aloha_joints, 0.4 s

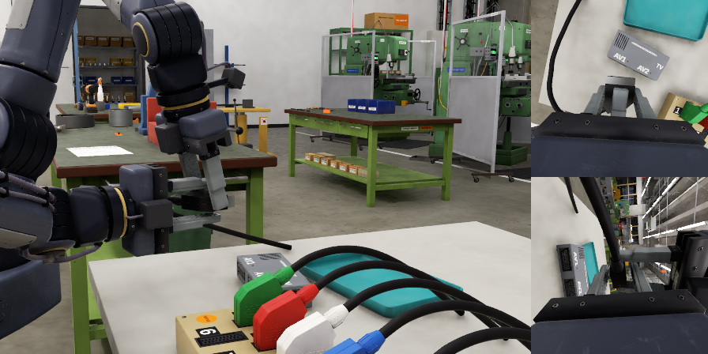R joints -8 86 50 111 -18 -53 27, 358 302 935, 40 91 0, 0 0 100, 38. L joints 9 4 11 122 -42 57 -86, 356 300 941, 9 23 -97, 93 -38 0, 46. Torso joints 459. Camera 845 -349 1105, -51 84 -17, 85 52 0
[0.159, 0.064, 0.195, 2.136, -0.739, 0.996, -1.506, 0.42, -0.142, 1.502, 0.868, 1.932, -0.316, -0.929, 0.472, 0.34, 0.459]

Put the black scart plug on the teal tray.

[0.165, 0.077, 0.190, 2.122, -0.742, 0.992, -1.515, 0.33, -0.135, 1.500, 0.867, 1.950, -0.317, -0.942, 0.470, 0.46, 0.459]
